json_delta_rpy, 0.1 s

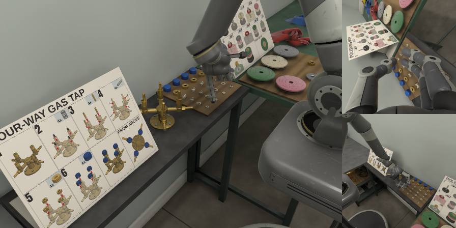R 484 -247 169, 17 -77 -62, -38 53 -76, 9, tips 0 -17 176, 30 15 178, 0 15 178, -30 124 157. Base. Camera 8 666 727, 49 -62 -61, -79 -62 0

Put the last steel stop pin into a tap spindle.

{"arm": {"position": {"x": -0.8, "y": -3.0, "z": -5.3}, "rotation": {"roll": -1.8, "pitch": 2.8, "yaw": 2.2}}}
